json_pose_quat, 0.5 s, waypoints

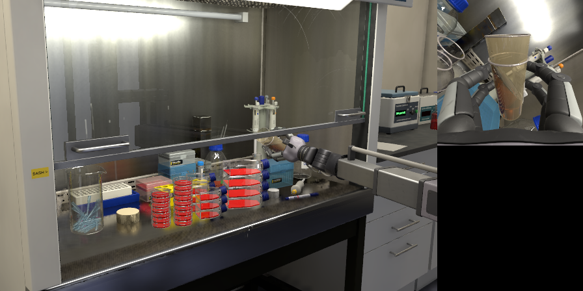R 1040 -192 977, 99 2 13, -11 -51 85, 48, tips 18 -33 146, 18 31 146, -18 30 146, -18 -32 146. Camera -147 1070 1296, 75 -63 -19, -64 -77 1
{"arm": {"position": [1.040, -0.192, 0.977], "rotation": [0.368, 0.568, 0.332, 0.657], "gripper": 0.048, "thumb": [0.018, -0.033, 0.146], "index": [0.018, 0.031, 0.146], "middle": [-0.018, 0.030, 0.146], "ring": [-0.018, -0.032, 0.146]}}

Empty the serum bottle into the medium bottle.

{"arm": {"position": [1.040, -0.190, 0.965], "rotation": [0.414, 0.551, 0.392, 0.610], "gripper": 0.033, "thumb": [0.018, -0.018, 0.143], "index": [0.018, 0.009, 0.140], "middle": [-0.018, 0.008, 0.140], "ring": [-0.018, -0.009, 0.140]}}
